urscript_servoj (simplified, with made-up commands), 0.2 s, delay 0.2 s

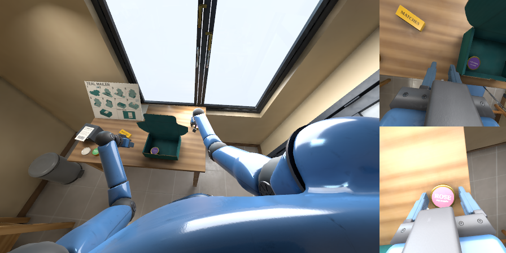R joints 3 28 55 -6 -69 23, 648 -262 19, 24 -10 -97, -41 -91 0, 76. L joints 7 11 100 10 -95 -28, 564 233 137, 31 -14 -94, -41 -91 0, 32. Torso joints 687. Base. Camera 99 -22 862, 54 -17 -82, -30 -95 0
right: servoj([0.0457, 0.4954, 0.9556, -0.0998, -1.2062, 0.3982])
right: rq_move(48)
left: servoj([0.1176, 0.2004, 1.7532, 0.1775, -1.6496, -0.4956])
left: rq_move(168)
set_torso([0.687])
set_base([0.000, 0.000, 0.0000])

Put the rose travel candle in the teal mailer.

right: servoj([0.0453, 0.4971, 0.9535, -0.1008, -1.2067, 0.4014])
right: rq_move(110)
set_base([0.000, 0.000, -0.0002])
